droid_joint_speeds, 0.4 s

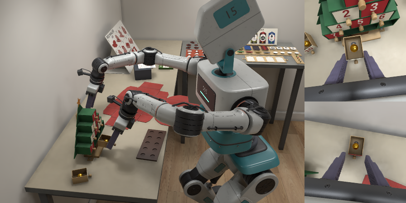R joints 96 38 -88 68 77 -84 50, 655 -308 864, 32 -11 -94, -33 -94 0, 56. L joints 110 19 -107 91 88 -61 51, 567 5 863, 41 -19 -89, -42 -91 0, 46. Torso joints 219. Base. Camera 587 1027 1649, -17 -85 -50, -98 21 -3

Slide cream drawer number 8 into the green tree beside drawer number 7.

[0.00, 0.00, 0.00, 0.00, 0.00, 0.00, 0.00, 0.56, -0.02, -0.03, 0.01, -0.07, 0.01, 0.00, -0.07, 0.66, 0.000, 0.000, 0.000, 0.000]
